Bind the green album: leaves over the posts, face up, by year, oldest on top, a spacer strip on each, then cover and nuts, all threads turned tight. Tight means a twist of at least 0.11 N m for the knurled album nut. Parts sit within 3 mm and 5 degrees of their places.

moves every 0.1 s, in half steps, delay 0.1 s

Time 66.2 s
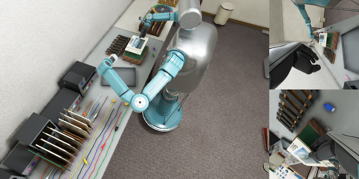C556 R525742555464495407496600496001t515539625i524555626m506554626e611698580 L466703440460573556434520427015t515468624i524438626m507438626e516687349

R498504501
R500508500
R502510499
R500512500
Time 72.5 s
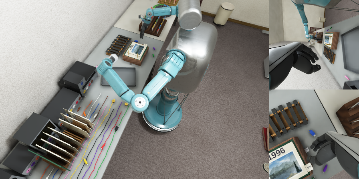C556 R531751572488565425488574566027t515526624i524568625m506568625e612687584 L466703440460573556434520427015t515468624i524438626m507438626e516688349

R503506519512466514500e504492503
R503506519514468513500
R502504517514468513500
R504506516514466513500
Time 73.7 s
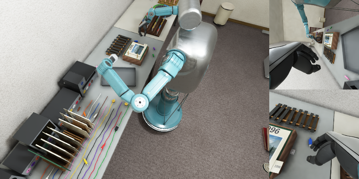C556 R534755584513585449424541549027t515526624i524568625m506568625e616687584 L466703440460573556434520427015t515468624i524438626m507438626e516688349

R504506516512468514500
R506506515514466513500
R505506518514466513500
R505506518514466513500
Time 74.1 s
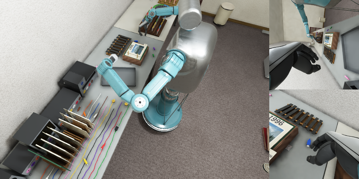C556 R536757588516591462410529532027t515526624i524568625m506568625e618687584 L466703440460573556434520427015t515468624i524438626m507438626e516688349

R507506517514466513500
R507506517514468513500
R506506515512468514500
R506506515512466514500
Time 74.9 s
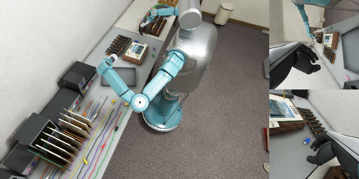C556 R538759596509599488401507488027t515526624i524568625m506568625e621689584 L466703440460573556434520427015t515468624i524438626m507438626e516688349

R506506515513470511500
R504504512510474510500
R505504509507482508500e498498501
R503502505505488504500
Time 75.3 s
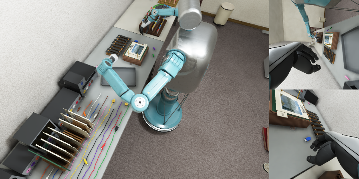C556 R539761600502600498405501467027t515526624i524568625m506568625e621691583 L466703440460573556434520427015t515468624i524438626m507438626e516688349

hold
hold
hold
B500500503
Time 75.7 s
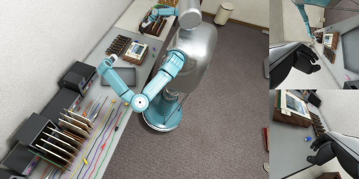C556 R539761601500600500407500462027t515526624i524568625m506568625e621690583 L466703440460573556434520427015t515468624i524438626m507438626e516688349

B499498510
R500500500 B499496521
B498494533
B498492544
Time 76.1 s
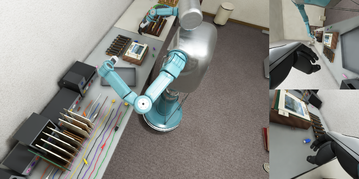C556 R533761599500600500409500458027t515526624i524568625m506568625e617690584 L468703434458573554438520424015t515468624i524438626m507438626e520688347

B497490553
B497488560
B496487567
B496486572
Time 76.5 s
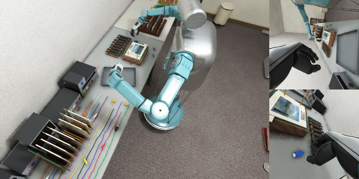C556 R512761588500600500418500443027t515526624i524568625m506568625e599690588 L476703415449573546452520415015t515468624i524438626m507438626e540688338

B497485575
B497485576
B496485575
B496486573
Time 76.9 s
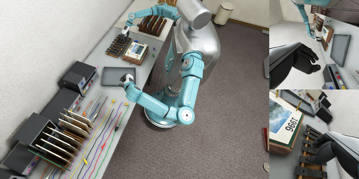C556 R487761568500600500433500426027t515526624i524568625m506568625e571690589 L492703392440573533473520406015t515468624i524438626m507438626e572687332

B497487569
B497488564
B497489557
B497490548
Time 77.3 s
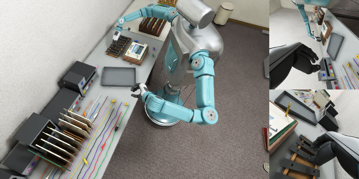C556 R469761546500600500450500413027t515526624i524568625m506568625e547690583 L510703374434573520493520402015t515468624i524438626m507438626e602688332

B498492538
B499495528
B499497517
hold
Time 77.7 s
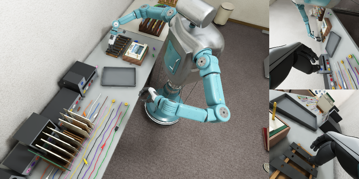C556 R461761533500600500460500409027t515526624i524568625m506568625e533690578 L521703367432573513504520402015t515468624i524438626m507438626e619688336

hold
hold
hold
hold
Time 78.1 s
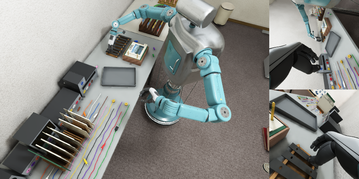C556 R461761533500600500460500408027t515526624i524568625m506568625e532690577 L522703367433573512504520402015t515468624i524438626m507438626e621688336

hold
R499510498
R497520495
R496530493
R494534494
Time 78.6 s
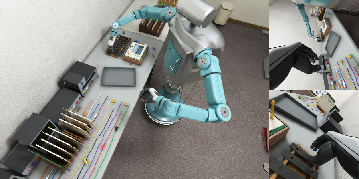C556 R461763532500600500460500408027t515526624i524568625m506568625e531691577 L522703367432573512504520402015t515468624i524438626m507438626e621688336

R497534495
R499528498
R500518500
R499510498
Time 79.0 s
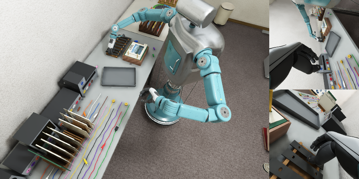C556 R460770531500600500460500408027t515526624i524568625m506568625e530695573 L522703367432573512504520402015t515468624i524438626m507438626e621688336

R498506496
R496502493
R497500495500498500500
hold
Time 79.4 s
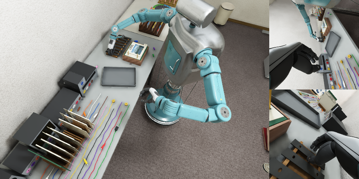C556 R460771531500600500460500408027t515525624i524568625m506568625e530696572 L522703367432573512504520402015t515468624i524438626m507438626e621687336

R501500502
R503500505
R503506505
R501510502
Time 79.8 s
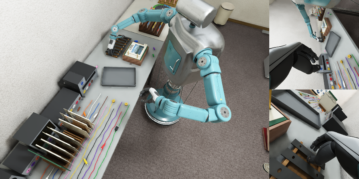C556 R460771531500600500461500408027t515525624i524568625m506568625e530696572 L522703367432573512504520402015t515468624i524438626m507438626e621688336

hold
R500504500
hold
R500500500t500505500i500496500m500495500
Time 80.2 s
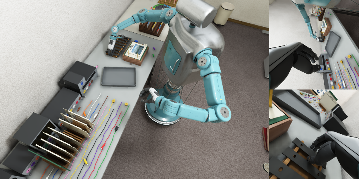C556 R460772531500600500461500408027t515525624i524568625m506568625e530697572 L522703367432573512504520402015t515468624i524438626m507438626e621688336

hold
Rt500505500i500496500m500495500
Rt500504500i500495500m500495500
Rt500499500i500498500m500499500
